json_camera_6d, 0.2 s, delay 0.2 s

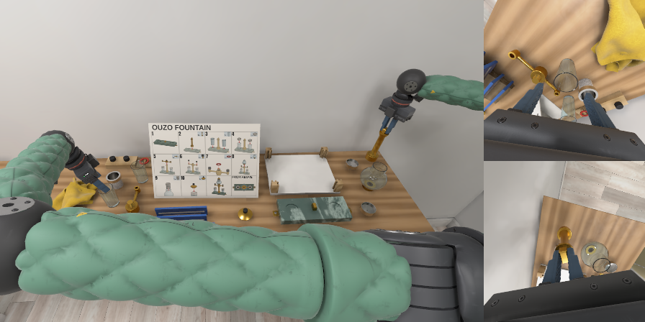R 597 -132 1027, -2 72 69, 51 60 -61, 14. L -505 75 890, 17 58 79, -66 -53 53, 78. Base. Camera 816, 2 -72 -69
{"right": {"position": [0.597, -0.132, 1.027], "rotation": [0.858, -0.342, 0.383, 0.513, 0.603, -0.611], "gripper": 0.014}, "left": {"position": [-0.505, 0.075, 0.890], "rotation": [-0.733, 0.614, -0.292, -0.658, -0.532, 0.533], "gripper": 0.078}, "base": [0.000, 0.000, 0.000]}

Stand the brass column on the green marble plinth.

{"right": {"position": [0.518, -0.136, 0.965], "rotation": [0.713, -0.471, 0.520, 0.701, 0.506, -0.502], "gripper": 0.000}, "left": {"position": [-0.506, 0.076, 0.891], "rotation": [-0.733, 0.614, -0.292, -0.658, -0.532, 0.533], "gripper": 0.078}, "base": [0.000, 0.000, 0.000]}
